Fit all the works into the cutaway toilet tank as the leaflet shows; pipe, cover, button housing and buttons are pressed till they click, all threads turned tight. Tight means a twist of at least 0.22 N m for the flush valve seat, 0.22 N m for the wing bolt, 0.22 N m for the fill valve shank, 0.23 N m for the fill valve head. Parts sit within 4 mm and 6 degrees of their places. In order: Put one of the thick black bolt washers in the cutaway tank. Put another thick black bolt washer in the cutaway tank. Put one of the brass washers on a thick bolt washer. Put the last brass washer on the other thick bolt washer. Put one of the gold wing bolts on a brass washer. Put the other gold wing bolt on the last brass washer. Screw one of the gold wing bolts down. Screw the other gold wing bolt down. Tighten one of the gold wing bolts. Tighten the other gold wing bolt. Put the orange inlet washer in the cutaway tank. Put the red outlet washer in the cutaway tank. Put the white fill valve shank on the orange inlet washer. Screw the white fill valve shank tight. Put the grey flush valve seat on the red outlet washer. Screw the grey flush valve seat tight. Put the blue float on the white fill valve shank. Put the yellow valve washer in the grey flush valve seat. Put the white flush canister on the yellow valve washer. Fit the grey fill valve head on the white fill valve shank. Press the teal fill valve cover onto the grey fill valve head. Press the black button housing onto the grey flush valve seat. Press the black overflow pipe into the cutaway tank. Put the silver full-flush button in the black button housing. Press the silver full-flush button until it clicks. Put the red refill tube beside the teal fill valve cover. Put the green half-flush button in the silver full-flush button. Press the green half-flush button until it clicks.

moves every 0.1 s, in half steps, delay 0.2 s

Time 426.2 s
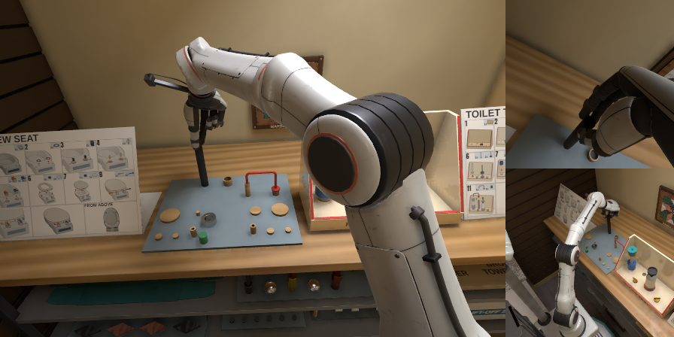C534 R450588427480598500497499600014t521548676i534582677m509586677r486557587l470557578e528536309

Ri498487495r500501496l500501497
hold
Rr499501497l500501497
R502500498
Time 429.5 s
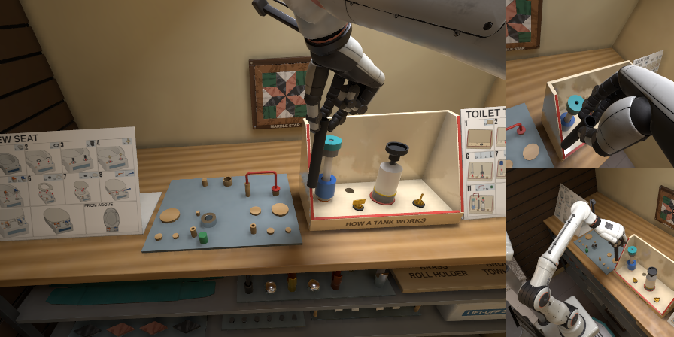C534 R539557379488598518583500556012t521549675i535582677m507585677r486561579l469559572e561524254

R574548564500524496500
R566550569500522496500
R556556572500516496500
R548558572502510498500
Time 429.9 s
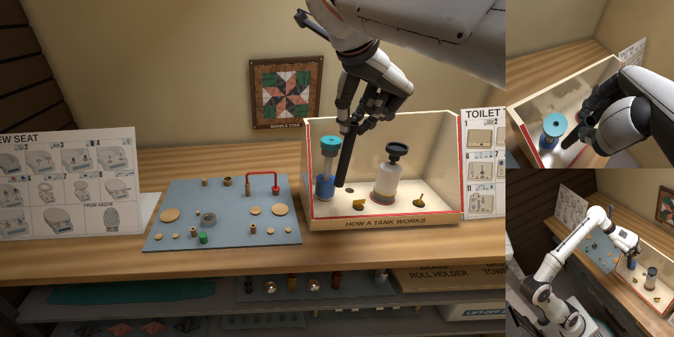C534 R556565390492598518592500540012t521549675i535582677m507585677r486561579l469559572e556523264

R539554561
R526542542t504537484i495481492m500479489
R512526521
hold
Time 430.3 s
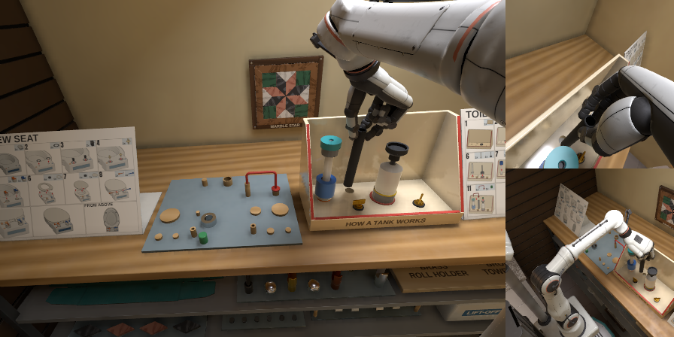C534 R566576404493598518594500534012t521549675i535582677m507585677r486561579l469559572e554522274

hold
Rt504531487i496483493m500482491r500501499
R502502500t503525491i497486495m501485493l500501499
hold
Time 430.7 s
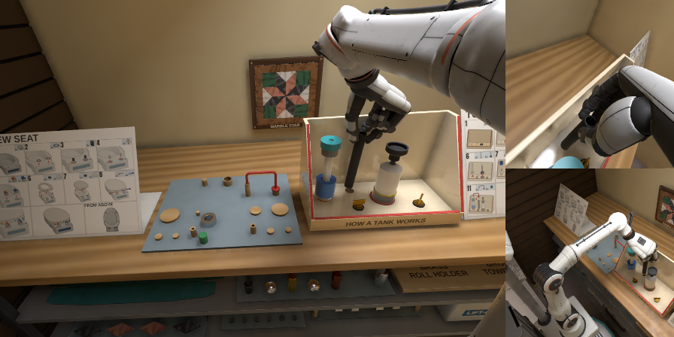C534 R567578405494598519594499534013t521549675i534582677m508585677r486561579l469559572e554522275

R500504500m500485493
R498506502498500498500
R498508502498500496500
R500508502498500496500
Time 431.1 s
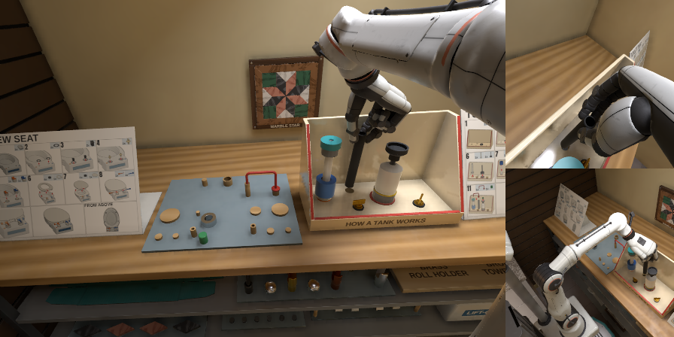C534 R567578405494598519594499534014t521548676i534581677m509585677r486561579l468560571e554522275

R500510502498500498500
R498510502498500498500
R498510500498500498500t503527490i496487495l501499501
R500508500
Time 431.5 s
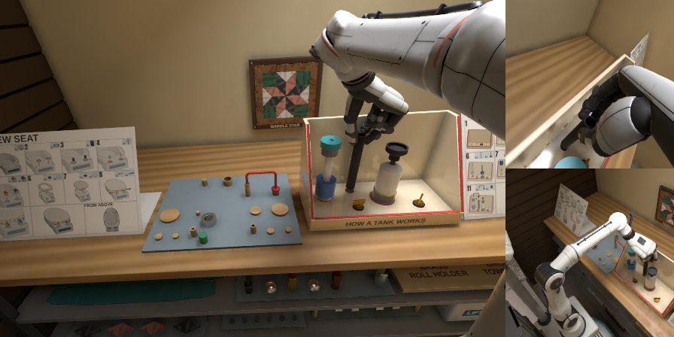C534 R567580406496598517594497534013t521548676i534581677m509585677r486561579l468560571e554522277

R502510500
R502510500
R500510500
R500512498
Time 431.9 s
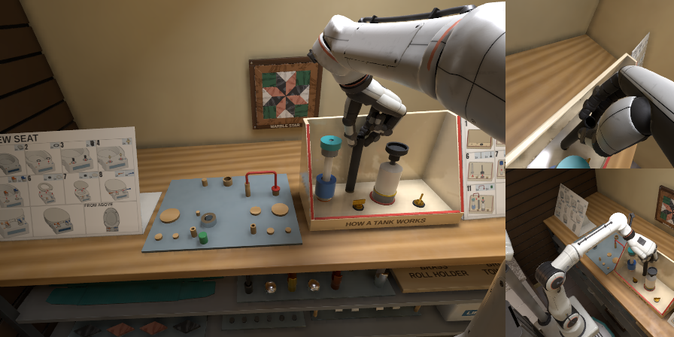C534 R566582406497599516594497534014t520548676i533582677m509585677r486561579l469559572e554523277

R500502500t505532488i497484494m499482492
Rt505535486i497483493m499481491
hold
R502502498
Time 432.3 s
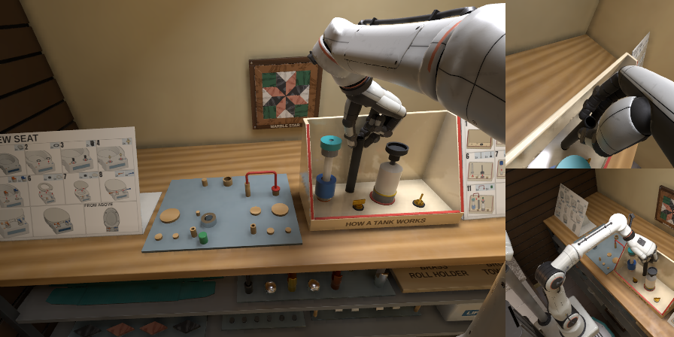C534 R566582406497599516594497534013t520548676i534581677m508585677r486561579l469559572e553523278

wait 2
Rt505533487
R500506498t504526491i497487495m500485493
R500510498
R500514500t504530489i496486494m499483492
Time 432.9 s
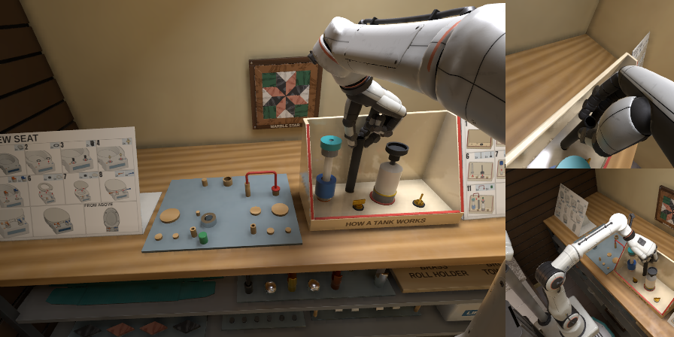C534 R566582406497599516594497534013t520548676i534581677m508585677r486561579l469559572e554522277

R500520500t505534486i496483493m499481490
R500502500t506538484i496481493m499479490
Rt506539484i496481492m499479490
hold
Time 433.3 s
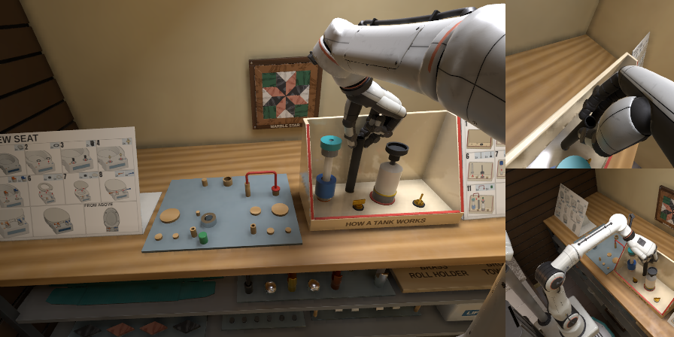C534 R566582406497599517594497534013t521548676i534581677m509585677r486561579l469559572e554522277

hold
hold
hold
R500494498
R500488498
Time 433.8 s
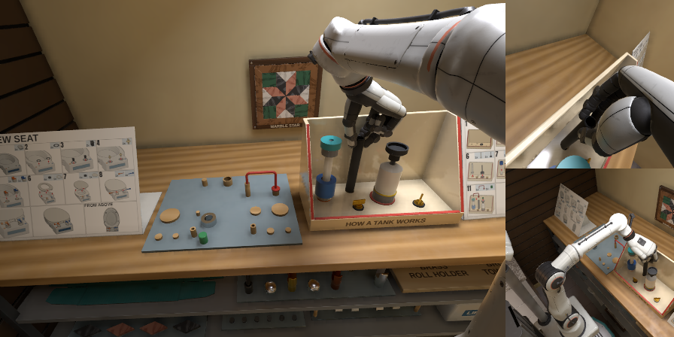C534 R566582406497599516594497534013t521548676i533581677m508585677r486561579l469559572e554523277

R500490500t505536485i497482493m499480490
R500498500t504529489i497486494m499484492l500501500
Rt504527490i497487495m500485493
Rl501500500
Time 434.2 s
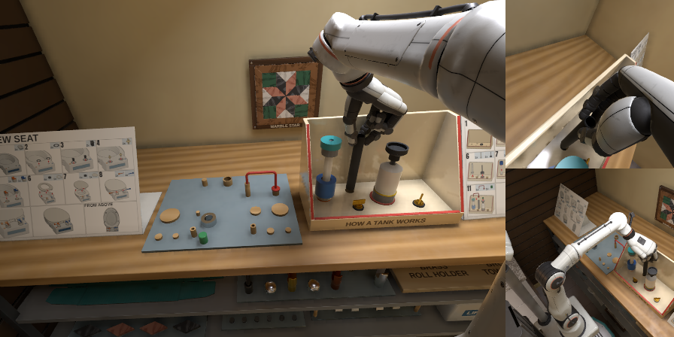C534 R566580406497599516594497534013t520548676i534581677m508585677r486561579l469559572e553523277

hold
hold
hold
R500502500
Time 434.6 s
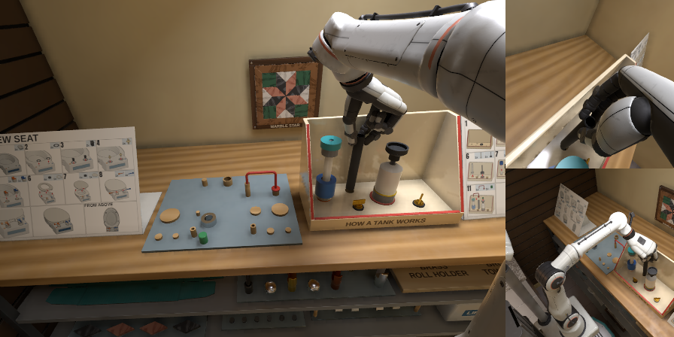C534 R566580406497599516594497534014t521548676i533582677m509585677r486561579l469560572e553523277

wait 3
R500504500498500502500
R502506500497500506500
R502506502497500506500
R502508500
R500510500
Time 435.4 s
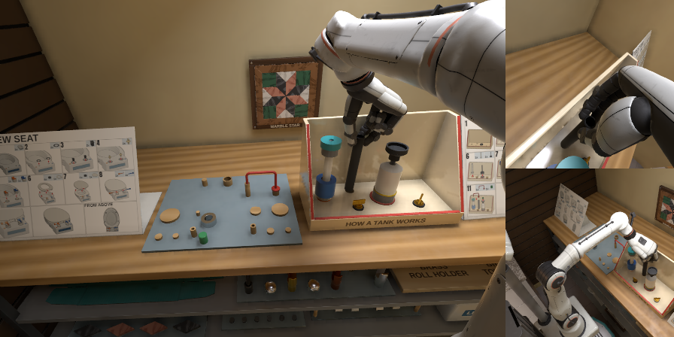C534 R566581406494599514594501534014t521548676i533582677m509585677r486561579l469560572e553523279

R500510498
R500510500
R500514500t504529489m499484492
R500502500t505535486i497483493m499481490
